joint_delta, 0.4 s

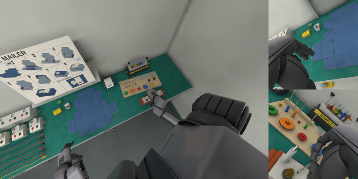R joints -37 2 108 -28 -36 42, 267 -328 888, 7 -7 -100, 92 -38 9, 0, tips 16 37 108, 21 52 109, 5 45 63, -12 43 56, -28 40 50. L joints -20 24 124 14 -66 14, 381 347 1005, 0 0 -100, -100 0 0, 96, tips 15 12 123, 26 -105 124, 5 -106 125, -16 -106 122, -40 -102 103. Torso joints 640. Base. Camera 197 -42 1727, 24 -27 -93, -74 -67 0

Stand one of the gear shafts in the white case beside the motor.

R504500481490513512500t501504498i500496498m500500500r500500500l500500500
